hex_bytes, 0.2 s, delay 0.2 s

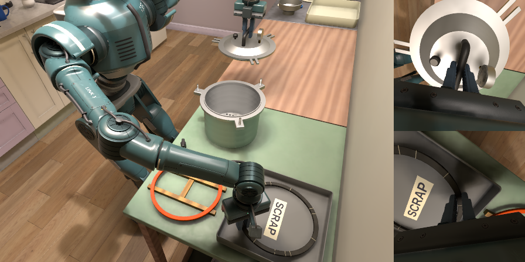R 91 686 330, 0 100 -1, -95 0 -30, 12. L 179 457 1009, -1 100 0, 90 1 -43, 14. Base. Camera 1486, -4 70 71, 100 5 0

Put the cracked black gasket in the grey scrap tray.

7FE800836800800800FEE800800800800800800FFF800800800
